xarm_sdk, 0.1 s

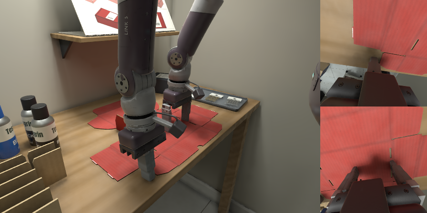R 483 -41 15, 0 0 -100, 0 -100 0, 94. L 383 198 14, -14 0 -99, 0 -100 1, 0. Base. Camera 130 446 347, 60 -68 -41, -75 -67 2
right.set_servo_cartesian([483.2, -41.2, 14.9, 180.0, 0.1, -0.1])
right.set_gripper_position(847)
left.set_servo_cartesian([382.9, 197.9, 13.8, 179.7, 7.8, -0.3])
left.set_gripper_position(0)
base.move(0.0, 0.0, 0.0)

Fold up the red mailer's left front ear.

right.set_servo_cartesian([482.3, -41.9, 8.2, 179.9, 0.5, -0.1])
right.set_gripper_position(850)
left.set_servo_cartesian([383.6, 195.3, 11.5, 179.7, 7.9, -0.2])
